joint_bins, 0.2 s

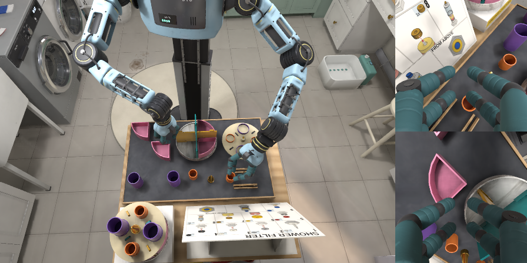R joints 69 15 -89 83 70 -83 -77, 459 -5 150, 0 1 -100, -83 55 1, 14, tips 19 -15 131, 19 15 131, -19 15 131, -19 -15 131. L joints 27 54 -37 87 82 -43 57, 584 280 167, 54 -46 -71, -64 -77 0, 14, tips 18 15 131, 19 -15 131, -19 -15 131, -19 15 131. Torso joints 882. Base. Camera 886 197 1034, -47 -8 -88, -15 99 -1

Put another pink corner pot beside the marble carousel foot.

122 133 127 109 126 140 106 32 128 128 128 128 128 128 128 128 128 128 128 128 128 128 128 128 128 128 128 31 128 128 128 128 128 128 128 128 128 128 128 128 128 128 128 128
